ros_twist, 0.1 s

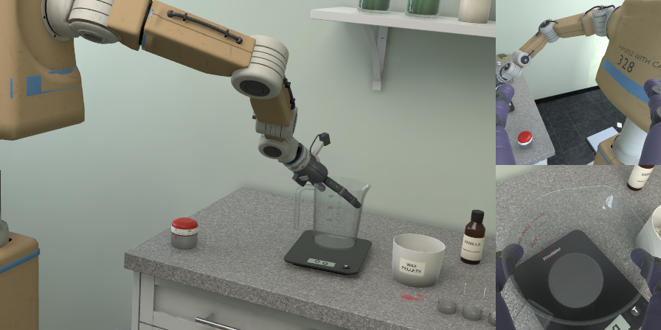R 525 -584 1059, 66 -43 -62, -54 -84 0, 109, tips 0 -64 147, 0 62 148. L 348 83 1436, -49 -87 -7, -87 48 14, 126, tips 0 75 146, 0 -74 147. Camera -1045 -1055 1567, 88 39 -27, 42 -90 7

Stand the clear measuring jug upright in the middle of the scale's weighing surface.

right_twist: {linear: {x: 0.001, y: -0.001, z: -0.038}, angular: {x: 0.00, y: 0.00, z: 0.00}}
right_gripper: {position: 0.094}
right_thumb: {thumb_x: 0.000, thumb_y: 0.000, thumb_z: 0.000}
right_index: {index_x: 0.000, index_y: 0.000, index_z: 0.000}
left_twist: {linear: {x: 0.000, y: 0.000, z: 0.000}, angular: {x: 0.00, y: 0.00, z: 0.00}}
left_gripper: {position: 0.126}
left_thumb: {thumb_x: 0.000, thumb_y: 0.000, thumb_z: 0.000}
left_index: {index_x: 0.000, index_y: 0.000, index_z: 0.000}
